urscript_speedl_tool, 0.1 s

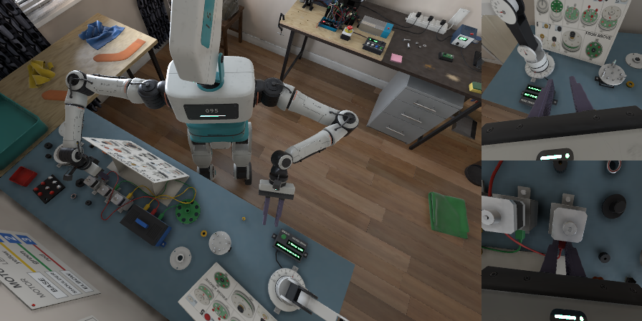R -697 1068 398, -1 100 1, -86 -2 51, 15. L 130 875 138, -10 67 -74, -99 0 14, 36. Base. Camera 1100, 1 91 42, 100 -1 0

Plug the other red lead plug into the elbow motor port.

speedl(in_tool([0.023, -0.002, 0.001, 0.00, 0.00, 0.00]), a=5) # right
rq_move(255) # right
speedl(in_tool([0.000, 0.000, 0.000, 0.00, 0.00, 0.00]), a=5) # left
rq_move(183) # left
set_base([0.000, 0.000, 0.00])
